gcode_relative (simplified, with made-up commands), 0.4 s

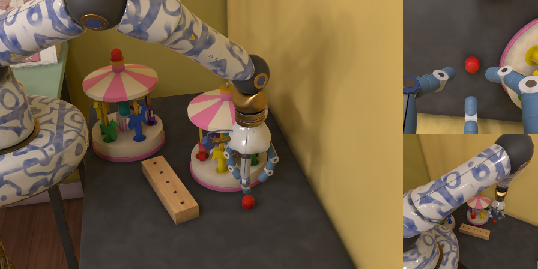R 562 -109 78, 0 0 -100, 40 92 0, 44, tips 0 -30 146, 26 15 147, -26 15 147. Base. Camera 339 -945 759, 12 83 -55, 98 -18 -4

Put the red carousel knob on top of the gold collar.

G91 G1 X0.3 Y0.4 Z-24.6 A0.0 B0.0 C0.0 S43.7
